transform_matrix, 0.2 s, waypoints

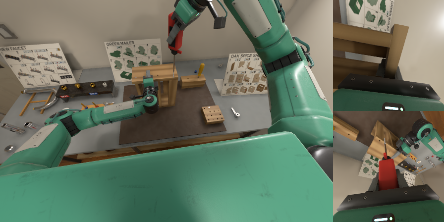R 566 -106 494, 34 38 -86, -73 68 0, 42. L 638 14 276, 100 -1 0, 0 0 100, 18. Base. Head -9 58. Camera 125 -11 701, 52 -8 -85, -15 -99 0
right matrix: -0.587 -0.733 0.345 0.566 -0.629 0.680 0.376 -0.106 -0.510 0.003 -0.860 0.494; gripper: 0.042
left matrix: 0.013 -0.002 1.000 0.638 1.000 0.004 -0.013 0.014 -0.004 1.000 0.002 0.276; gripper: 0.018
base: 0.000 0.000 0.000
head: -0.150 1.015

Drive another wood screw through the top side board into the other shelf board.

right matrix: -0.604 -0.709 0.365 0.596 -0.605 0.705 0.369 -0.082 -0.519 0.002 -0.855 0.505; gripper: 0.032
left matrix: 0.014 -0.010 1.000 0.638 1.000 0.005 -0.014 0.014 -0.005 1.000 0.010 0.278; gripper: 0.000
